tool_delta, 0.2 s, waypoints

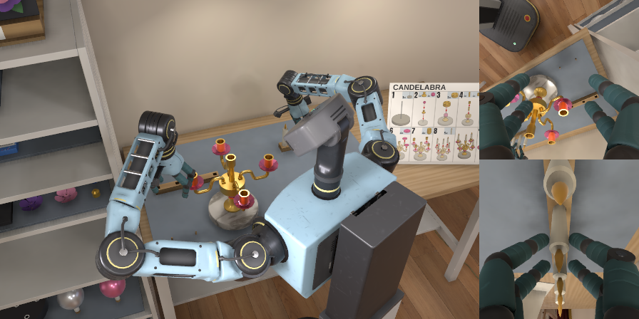R 215 1180 1461, 31 95 10, -31 0 95, 21, tips 18 -19 131, 19 19 131, -19 19 131, -19 -19 131. L -201 925 903, 3 99 10, -97 0 24, 65, tips 18 40 131, 19 -41 131, -19 -40 131, -19 40 131. Base. Camera 1285, -2 68 73, 100 3 0

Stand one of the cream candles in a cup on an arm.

R499500499500500500481t500504500i500494500m500494500r500506500 L500500500500500500501t500500500i500499500m500500500r500500500 B500500500
